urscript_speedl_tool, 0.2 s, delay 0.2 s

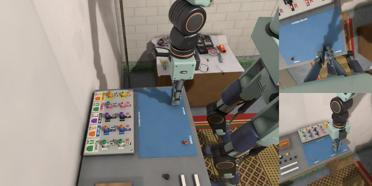R 101 486 448, 0 100 1, -3 -1 100, 8. Base. Camera 514, -3 72 70, 100 4 0

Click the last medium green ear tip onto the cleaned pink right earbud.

speedl(in_tool([0.231, -0.016, -0.039, 0.00, 0.00, 0.00]), a=5)
rq_move(241)
set_base([0.000, 0.000, 0.00])
